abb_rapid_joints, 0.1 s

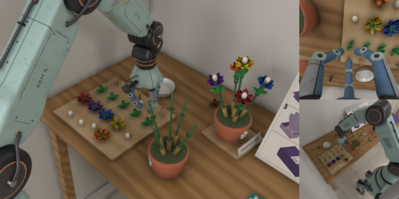R joints -11 29 100 -6 42 -52, 482 93 880, 1 -3 -100, 39 92 -3, 26, tips 0 -21 147, 18 11 147, -18 10 147. Torso joints 248. Base. Camera -164 -547 1658, 55 54 -64, 71 -71 2
MoveAbsJ [-11.4,29.2,99.8,-5.6,41.8,-51.8], vmax, fine, tool0;
g_MoveTo 26.2;
Set_thumb [0.0,-21.4,146.9];
Set_index [18.0,10.6,146.6];
Set_middle [-18.2,10.2,146.9];
Set_torso [248.2];
Set_base [0.0,0.0,0.0];

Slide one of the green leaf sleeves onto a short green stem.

MoveAbsJ [-10.7,33.0,98.8,-2.9,39.0,-56.0], vmax, fine, tool0;
g_MoveTo 26.5;
Set_thumb [0.0,-21.7,146.3];
Set_index [17.9,10.6,146.6];
Set_middle [-18.2,10.0,146.9];
Set_base [-0.1,-0.1,0.0];
